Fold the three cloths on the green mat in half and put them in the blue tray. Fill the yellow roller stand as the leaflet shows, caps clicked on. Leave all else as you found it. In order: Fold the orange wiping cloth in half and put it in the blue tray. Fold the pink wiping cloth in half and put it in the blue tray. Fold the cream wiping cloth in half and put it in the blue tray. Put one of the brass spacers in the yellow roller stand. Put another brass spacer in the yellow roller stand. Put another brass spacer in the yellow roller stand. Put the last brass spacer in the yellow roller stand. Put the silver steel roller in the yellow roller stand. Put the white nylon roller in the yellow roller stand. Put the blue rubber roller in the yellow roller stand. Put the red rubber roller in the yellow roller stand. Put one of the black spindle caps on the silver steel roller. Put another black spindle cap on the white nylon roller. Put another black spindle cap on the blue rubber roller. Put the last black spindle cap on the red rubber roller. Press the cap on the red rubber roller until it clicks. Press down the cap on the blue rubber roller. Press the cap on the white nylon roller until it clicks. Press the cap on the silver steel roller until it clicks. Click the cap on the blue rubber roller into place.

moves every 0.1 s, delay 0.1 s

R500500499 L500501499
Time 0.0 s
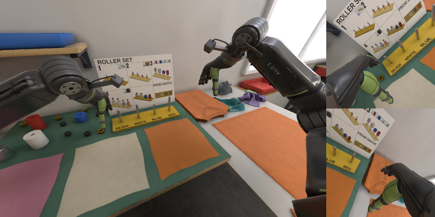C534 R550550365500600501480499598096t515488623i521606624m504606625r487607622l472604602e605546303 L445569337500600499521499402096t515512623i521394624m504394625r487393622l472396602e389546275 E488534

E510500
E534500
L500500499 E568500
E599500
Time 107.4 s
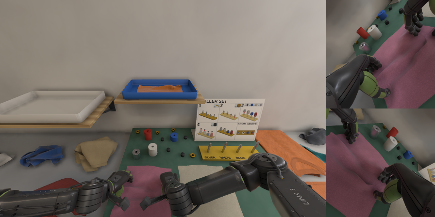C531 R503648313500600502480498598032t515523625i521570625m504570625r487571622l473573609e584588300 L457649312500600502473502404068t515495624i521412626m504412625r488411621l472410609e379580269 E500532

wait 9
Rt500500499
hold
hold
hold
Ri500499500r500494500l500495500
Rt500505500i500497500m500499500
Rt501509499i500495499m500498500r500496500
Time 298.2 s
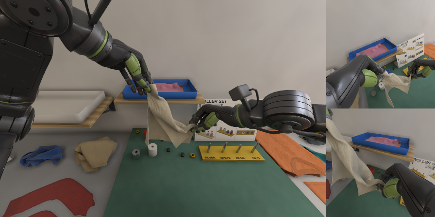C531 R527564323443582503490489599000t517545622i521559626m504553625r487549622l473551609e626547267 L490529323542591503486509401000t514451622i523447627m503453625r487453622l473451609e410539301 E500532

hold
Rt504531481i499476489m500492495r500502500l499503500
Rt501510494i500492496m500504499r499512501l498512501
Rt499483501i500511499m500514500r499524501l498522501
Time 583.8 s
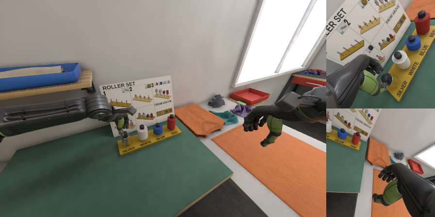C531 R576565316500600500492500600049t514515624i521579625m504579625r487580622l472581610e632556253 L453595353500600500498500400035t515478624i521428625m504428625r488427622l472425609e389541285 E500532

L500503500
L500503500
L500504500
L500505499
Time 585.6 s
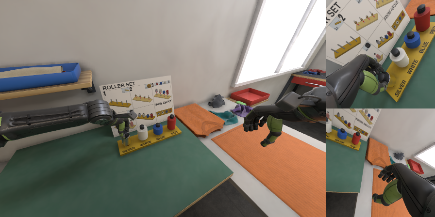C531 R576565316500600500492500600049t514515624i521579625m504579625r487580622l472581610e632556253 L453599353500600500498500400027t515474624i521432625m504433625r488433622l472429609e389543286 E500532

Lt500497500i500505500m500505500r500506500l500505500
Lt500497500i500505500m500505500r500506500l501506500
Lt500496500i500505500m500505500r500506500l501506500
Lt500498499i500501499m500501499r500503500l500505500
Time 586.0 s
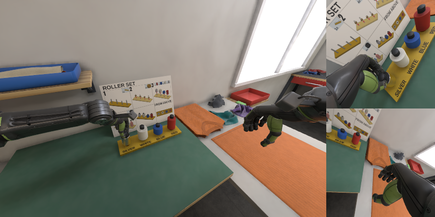C531 R576565316500600500492500600049t514515624i521579625m504579625r487580622l472581610e632556253 L453599353500600500498500400019t515471624i521437626m504437626r488440622l472436609e389543286 E500532

Li500501499m500500499
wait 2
L500500499
L500499499
L500498499
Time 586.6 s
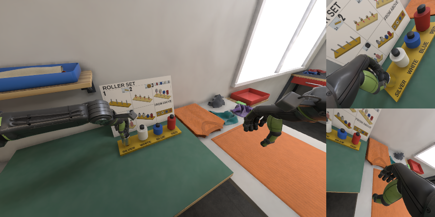C531 R576565316500600500492500600049t514515624i521579625m504579625r487580622l472581610e632556253 L453599353500600500498500400019t515471624i521437625m504437625r488442622l472440609e389543286 E500532

L500497500
L500497500
L500497499
Lt500498500
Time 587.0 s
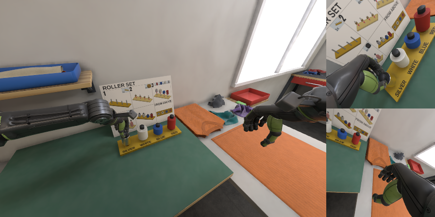C531 R576565316500600500492500600049t514515624i521579625m504579625r487580622l472581610e632556253 L453598353500600500498500400019t515471624i521437625m504437625r488442622l472440609e389543286 E500532

L500499499
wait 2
Lt500499500
Li500501500m500501500
Lt500501500i500499500m500499500r500499500l500499500
Lt500503500i500497500m500497500r500496500l500496500
Lt500505500i500495500m500494500r500494500l500494500
Lt500505500i500494500m500494500r500490500l499488500
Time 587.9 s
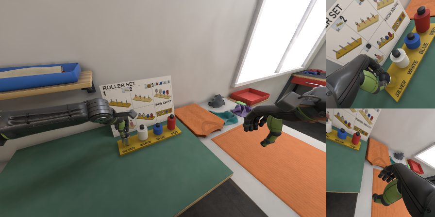C531 R576565316500600500492500600049t514515624i521579625m504579625r487580622l472581610e632556253 L453598353500600500498500400023t515473624i521435625m504434625r488440622l472437609e389543286 E500532

Lr500490500l500490500
hold
hold
hold
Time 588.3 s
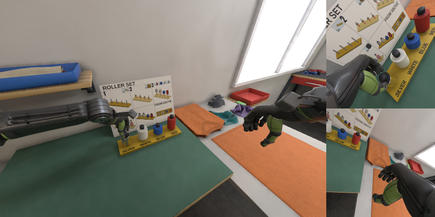C531 R576565316500600500492500600049t514515624i521579625m504579625r487580622l472581610e632556253 L453598353500600500498500400033t515477624i521430625m504429626r488429622l472426609e389543286 E500532

hold
hold
L500496500i500499500m500499500
L500490500t500501500i500498500m500498500r500498500l501499500
L500487500
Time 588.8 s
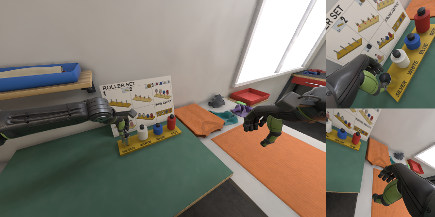C531 R576565316500600500492500600049t514515624i521579625m504579625r487580622l472581610e632556253 L453596353500600500498500400034t515477624i521429625m504428626r488428622l472426609e389542286 E500532

L502487500l500499500
L507489503
L514491506500502500500e512491509
L521493510500504500500
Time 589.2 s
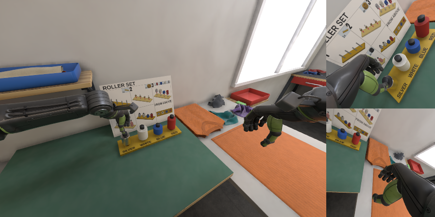C531 R576565316500600500492500600049t514515624i521579625m504579625r487580622l472581610e632556254 L457591354500600500497500400035t515478624i521428625m504427626r487427622l472425609e392539287 E500532

L527496512500505500500
L529501514500505500500
L528504513500505500500
L523507510500504500500
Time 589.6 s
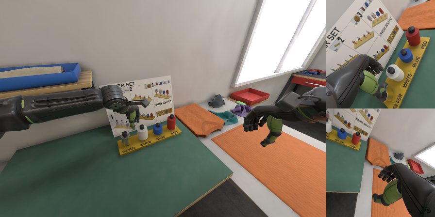C531 R576565316500600500493500600049t514515624i521579625m504579625r487580622l472581610e631556253 L469590360500600499489499401035t515478624i521428625m504427626r487427622l472425609e401538295 E500532

L516509508500503500500
L508512504
L503513501m500501500r500501499e502502502
L500511499
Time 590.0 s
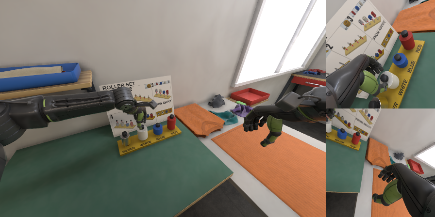C531 R576565316500600500492500600049t514515624i521579625m504579625r487580622l472581610e631556253 L474595363500600499486499401035t515478624i521428625m504428626r488427622l472425609e405540298 E500532

L500508499
L499505499
hold
hold
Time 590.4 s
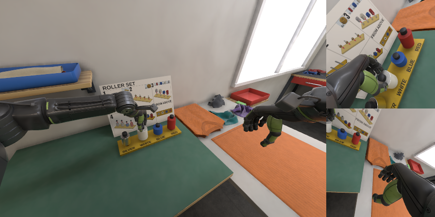C531 R576565316500600500492500600049t514515624i521579625m504579625r487580622l472581610e632556253 L474597363500600499486499401035t515478624i521428625m504428626r488428621l472425609e405541298 E500532

hold
Lt500495500i500505500m500506500r500504500l500504500
hold
Li500505500m500506500r500504500l500505500
Lt500496500i500505500m500506500r500504500l500505500
L500501499i500505500m500506500r500504500l500505500
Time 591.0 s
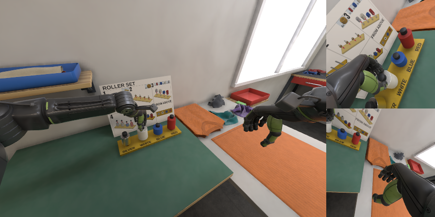C531 R576565316500600500492500600049t514515624i521579625m504579625r487580622l472581610e632556253 L474597363500600499486499401024t515473624i521433625m504435626r488432621l472430610e405541298 E500532

Lt500496500i500505500m500506500r500504500l500506500
L500501499t500499500i500505500m500500499r500504500l501506500
Lt500501500i500506500r500504500l501506500
Lt500497499i500502499m500504498r500508500l500506500
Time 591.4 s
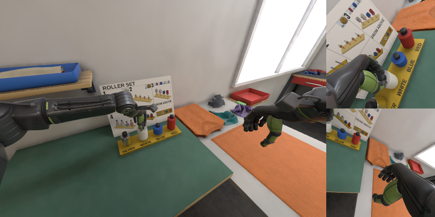C531 R576565316500600500492500600049t514515624i521579625m504579625r487580622l472581610e632556253 L474597363500600499486499401019t515472625i521438626m504437626r488438621l472438610e405541298 E500532

Lt500495499
Li500502499
hold
Li500503499
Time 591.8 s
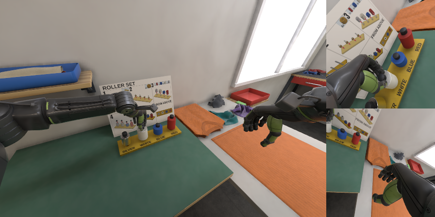C531 R576565316500600500492500600049t514515624i521579625m504579625r487580622l472581610e632556253 L474597363500600499486499401017t515471624i521439625m503438626r488445621l472443610e405541298 E500532

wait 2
L500500499
L500499499
hold
L500498499
L499497499
L499496499
hold
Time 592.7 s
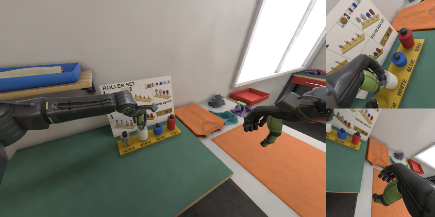C531 R576565316500600500492500600049t514515624i521579625m504579625r487580622l472581610e632556253 L474596362500600499486499401018t515471624i521439625m503438626r488445621l472443610e405540298 E500532

L500497499
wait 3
Lt500498500i500501500m500502500
Lt500499500i500499500m500500501
Lt500502500i500498500m500498500r500498500l500498500
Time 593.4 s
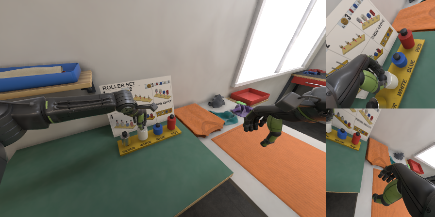C531 R576565316500600500492500600049t514515624i521579625m504579625r487580622l472581610e632556253 L474596363500600499486499401019t515472625i521438625m503438626r488445621l472443610e405540298 E500532

Lt500504500i500496500m500496499r500495500l500495500
Lt500508500i500492500m500491499r500487500l500488500
L499501499t500505500m500493499r500490500
Lt500502500r500490500l501491500
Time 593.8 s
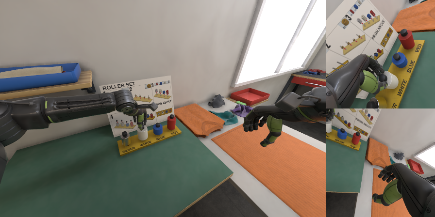C531 R576565316500600500492500600049t514515624i521579625m504579625r487580622l472581610e632556253 L474595363500600499486499401031t515477625i521432625m503431626r488436621l472434610e405540298 E500532

Lm501499500l501494500
Lt500499500m501500500
hold
hold
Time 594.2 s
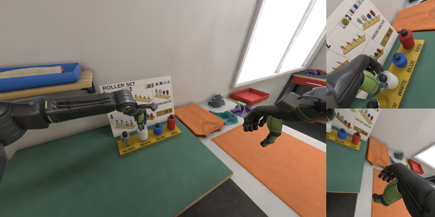C531 R576565316500600500492500600049t514515624i521579625m504579625r487580622l472581610e631556253 L474595363500600499486499401033t515477625i521430625m504429625r487429621l473427610e405540298 E500532

hold
L500496499t500501500i500499500m500499500r500499500l500499500
L501491500500501500500i500498500r500498500
L507488503501502500500
L514489506501503500500
L522492510500505500500
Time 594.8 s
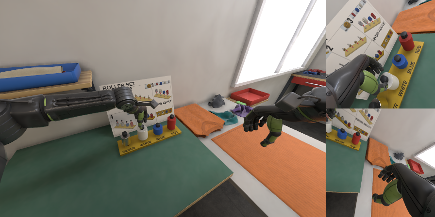C531 R576565316500600500493500600049t514515624i521579625m504579625r487580622l472581610e632556253 L476591364500600500484500401035t515478625i522428625m504428625r487427621l473426610e408539299 E500532

L529495513500508500500
L532501515500509500500e528501513
L531506514500508500500
L522509510500506500500
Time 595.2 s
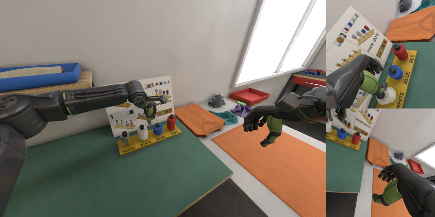C531 R576565316500600500493500600049t514515624i521579625m504579625r487580622l472581610e631556253 L489590370500600499473499404035t515478625i522428625m504428625r487427621l473426610e420539305 E500532

L512510505
L504512502501501499500
L500514500r500501500
L499516499
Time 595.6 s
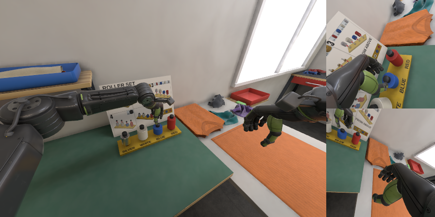C531 R576565316500600500492500600049t514515624i521579625m504579625r487580622l472581610e631556253 L494595372500600499469499405035t515478625i522428625m504428625r487427621l473426610e422542307 E500532

L499517499
L500514500
L500510499
L499506499
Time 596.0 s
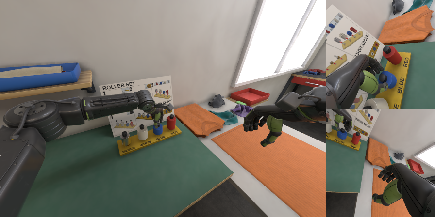C531 R576565316500600500492500600049t514515624i521579625m504579625r487580622l472581610e631556253 L494601372500600499469500405036t515478625i522428625m504428625r487428621l473426610e422546307 E500532

hold
hold
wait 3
L499499499
hold
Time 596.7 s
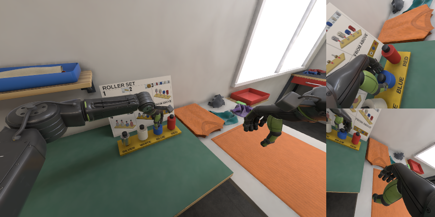C531 R576565316500600500492500600049t514515624i521579625m504579625r487580622l472581610e631556253 L494602372500600500469500405036t515478625i522428625m504428625r487428621l473426610e422546307 E500532

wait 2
Lt500494500i499505500m500505500r500504500l500503500
hold
Lt500494500i500505500m500505500r500504500l500503500
Lt500494500i500505500m500505500r500504500l500504500
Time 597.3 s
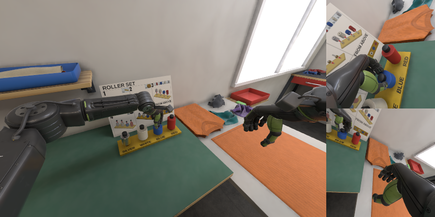C531 R576565316500600500492500600049t514515624i521579625m504579625r487580622l472581610e631556253 L494602372500600500469500405026t515473625i521432625m504432625r488431621l473428610e422546307 E500532

Lt500495500i500505500m500505500r500504500l500504500
Lt500495500i500505500m500505500r500504500l500505500
Lt500500499i500506500m500500499r500504500l500506500
Lt500496498i500502499m500502499r500507500l500508499
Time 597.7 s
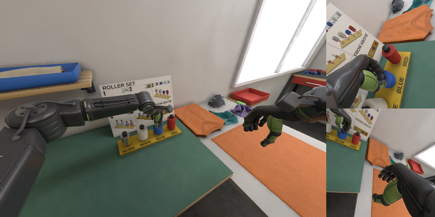C531 R576565316500600500492500600049t514515624i521579625m504579625r487580622l472581610e631556253 L494602372500600500469500405018t515470625i521437626m504436626r488436621l473434610e422546307 E500532

Lt500493498
Ll500503500
hold
Li500503499m500503499
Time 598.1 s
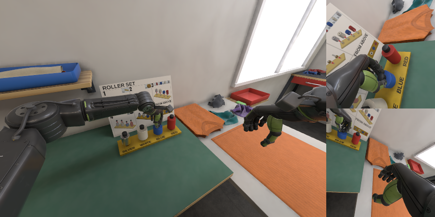C531 R576565316500600500492500600049t514515624i521579625m504579625r487580622l472581610e631556253 L494602372500600500469500405018t515469624i521437625m504435626r488442621l472440609e422546307 E500532

Lt500495499
hold
hold
hold
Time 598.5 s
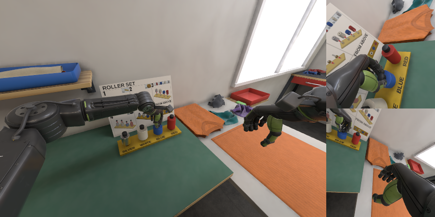C531 R576565316500600500492500600049t514515624i521579625m504579625r487580622l472581610e631556253 L494602372500600500469500405018t515469625i521437625m504436626r488442621l472440609e422546307 E500532

L500499499
hold
L499498499
L499498499
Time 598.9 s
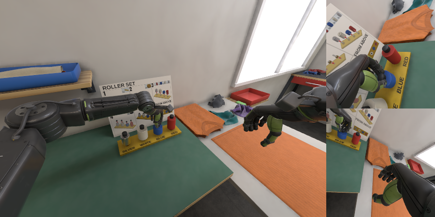C531 R576565316500600500492500600049t514515624i521579625m504579625r487580622l472581610e631556253 L494601372500600500469500405017t515469625i521437625m504436626r488442621l472440609e422545307 E500532

hold
L500499499
hold
hold
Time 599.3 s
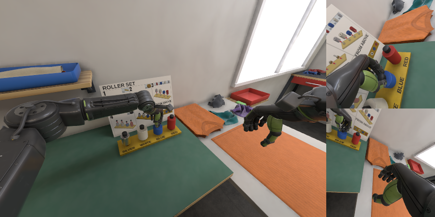C531 R576565316500600500492500600049t514515624i521579625m504579625r487580622l472581610e631556253 L494600372500600500469500405017t515469625i521437625m504436626r488442621l472440609e422545307 E500532

hold
L499499499
L499497499
L499495499
L500495499
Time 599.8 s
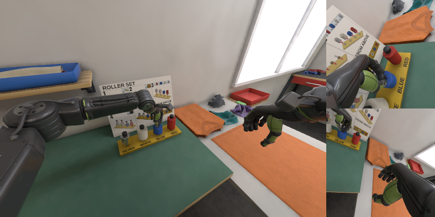C531 R576565316500600500492500600049t514515624i521579625m504579625r487580622l472581610e631556253 L494599372500600500469500405017t515469625i521437625m504436626r488442621l472440609e422545307 E500532

L499495499e501493499
L499495499
L500495500
L500497500
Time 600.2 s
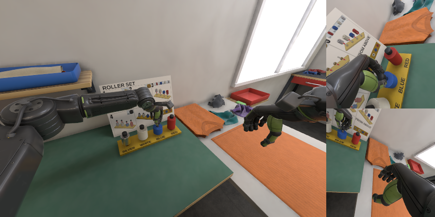C531 R576565316500600500493500600049t514515624i521579625m504579625r487580622l472581610e631556253 L494597372500600500469500405017t515469625i521437625m504436626r488442621l472440609e422542307 E500532

hold
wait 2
L499502499
L498503498
L498505498
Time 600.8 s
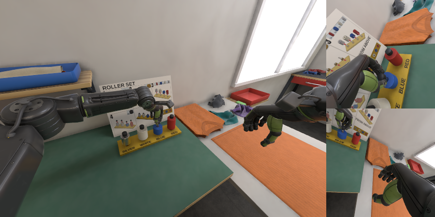C531 R576565316500600500492500600049t514515624i521579625m504579625r487580622l472581610e631556253 L494597372500600500469500405017t515469625i521437625m504436626r488442621l472440609e422542307 E500532

L499505499
L500505499
L500505499
L499506499
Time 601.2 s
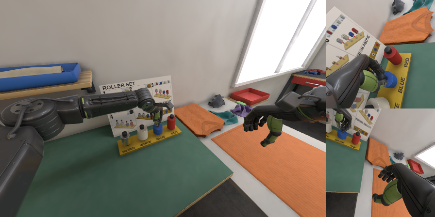C531 R576565316500600500492500600049t514515624i521579625m504579625r487580622l472581610e631556253 L493599372500600500469500405017t515469625i521437625m504436626r488442621l472440609e422544307 E500532

L499505499
L499505499
L499505499
L499504499
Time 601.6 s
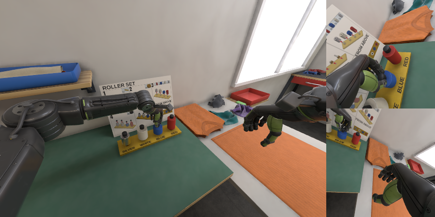C531 R576565316500600500492500600049t514515624i521579625m504579625r487580622l472581610e631556253 L493601372500600500469500405017t515469625i521437625m504436626r488442621l472440609e422545307 E500532

L499503499
L499502499
hold
hold
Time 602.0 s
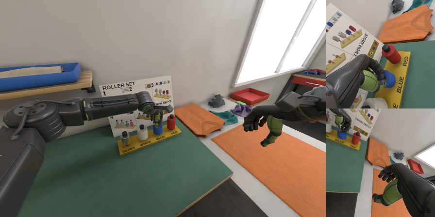C531 R576565316500600500492500600049t514515624i521579625m504579625r487580622l472581610e631556253 L493601372500600500469500405017t515469625i521437625m504436626r488442621l472440609e422545307 E500532

Lt501497500i500501500m500502500
Lt500501500i500501500m500501500
Lt500502500i500498500m500498500r500498500l500498500
Lt500504500i500496500m500496500r500495500l500495500
Lt500508500i500492500m500492500r500490500l500491500
Lm500495500r500489500l500491500
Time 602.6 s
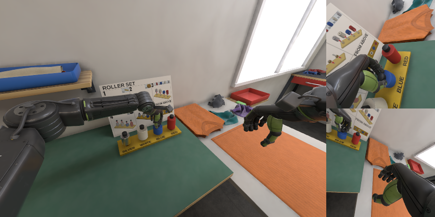C531 R576565316500600500492500600049t514515624i521579625m504579625r487580622l472581610e631556253 L493602372500600499469500405024t515472625i521434625m504433626r488439621l472437609e422545307 E500532

Li500497500l500491500
Lt500501499r500496500
hold
hold
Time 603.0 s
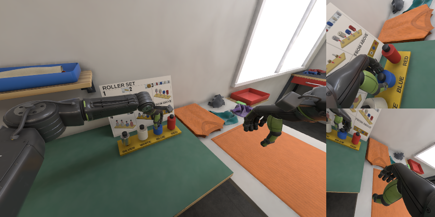C531 R576565316500600500492500600049t514515624i521579625m504579625r487580622l472581610e631556253 L493602372500600500469500405033t515477624i521429625m504429626r487429621l472426610e422545307 E500532

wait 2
L500495499r500499500
L500489499i500499500
L500484499
L500481499t500501500m500499499r500499500l500499500
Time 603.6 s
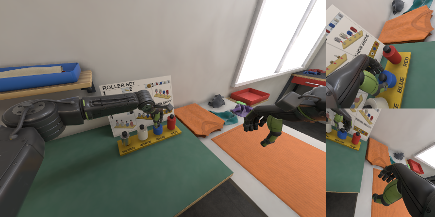C531 R576565316500600500492500600049t514515624i521579625m504579625r487580622l472581610e631556253 L493598372500600500469500405034t515477624i521429625m504429626r487428621l472426610e422543307 E500532

L500482500
L500485500t500501501
L502487500
L505488502500501500500
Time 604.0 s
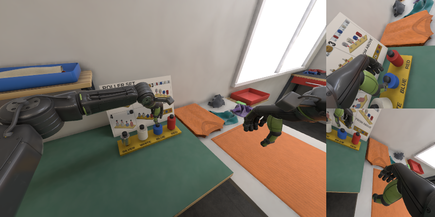C531 R576565316500600500492500600049t514515624i521579625m504579625r487580622l472581610e631556253 L494591372500600500469500405035t515478624i521428625m504428625r487427621l472426610e423540306 E500532

L515491507500504500500e517496504
L525493512500507500500e528498507
L530497515500508500500
L530502515500508500500
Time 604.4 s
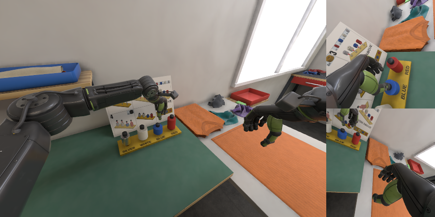C531 R576565316500600500492500600049t514515624i521579625m504579625r487580622l472581610e631556253 L502587376500600499462499408035t515478625i521428625m504428625r487427621l472426610e434540309 E500532

L527506513501507500500
L521509510501505500500
L512511505501503500500
L504513501
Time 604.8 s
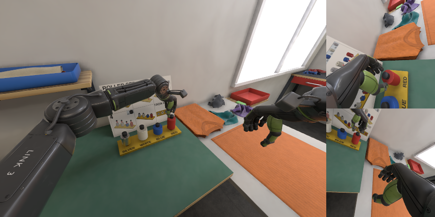C531 R576565316500600500493500600049t514515624i521579625m504579625r487580622l472581610e631556253 L513590382500600499453499412035t515478625i521428625m504428625r487427621l472426610e445545311 E500532

L500512500
L499509500
L499505499
hold
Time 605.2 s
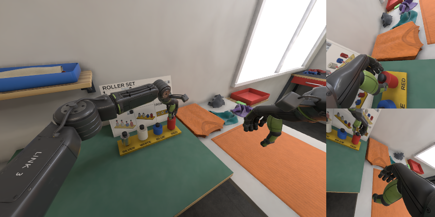C531 R576565316500600500492500600049t514515624i521579625m504579625r487580622l472581610e631556253 L514594382500600500453500412035t515478625i521428625m504428625r487427621l472426610e445547311 E500532

hold
hold
Lt500494499i500505500m500504500r500504500l500504500
hold
Lt500495500i500505500m500504500r500504500l500505500
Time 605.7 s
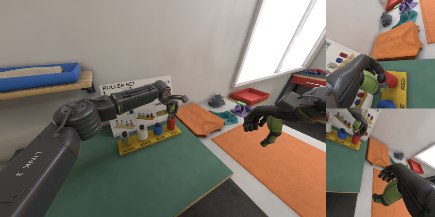C531 R576565316500600500492500600049t514515624i521579625m504579625r487580622l472581610e631556253 L514594382500600500453500412028t515474624i521432625m504431625r487430621l472429610e445547311 E500532

Lt500497500i500505500m500504500r500504500l500505500
Lt500497500i500505500m500504500r500504500l500506500
Lt500496500i500505500m500504500r500504500l501506500
Li500505500m500504500r500504500l501506500
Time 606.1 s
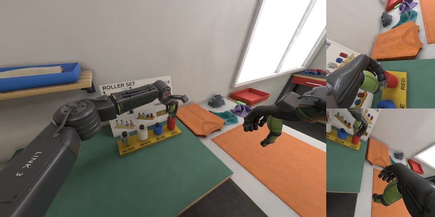C531 R576565316500600500492500600049t514515624i521579625m504579625r487580622l472581610e631556253 L514594382500600500453500412019t515471624i521437626m504435625r487435621l472435610e445547311 E500532

Lt500501500i500501500m500502500r500504500l500506500
Lt500497499i499502499m501500500r500505500l500502500
Lt500496499
Lt500495499i500503499m500501499r500504500l500501500
